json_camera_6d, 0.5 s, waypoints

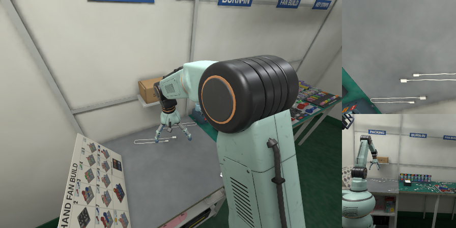R 11 97 675, 13 77 62, -85 -24 47, 142, tips 0 -92 141, 79 46 141, -79 46 141. Base. Camera 731, 0 -81 -59
{"arm": {"position": [0.011, 0.097, 0.675], "rotation": [-0.507, 0.593, -0.626, -0.852, -0.235, 0.468], "gripper": 0.142, "thumb": [0.000, -0.092, 0.141], "index": [0.079, 0.046, 0.141], "middle": [-0.079, 0.046, 0.141]}, "base": [0.000, 0.000, 0.000]}

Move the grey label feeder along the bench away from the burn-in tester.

{"arm": {"position": [0.134, 0.071, 0.827], "rotation": [-0.764, 0.402, -0.504, -0.644, -0.441, 0.625], "gripper": 0.142, "thumb": [0.000, -0.092, 0.141], "index": [0.079, 0.046, 0.141], "middle": [-0.080, 0.046, 0.141]}, "base": [0.000, 0.000, 0.000]}
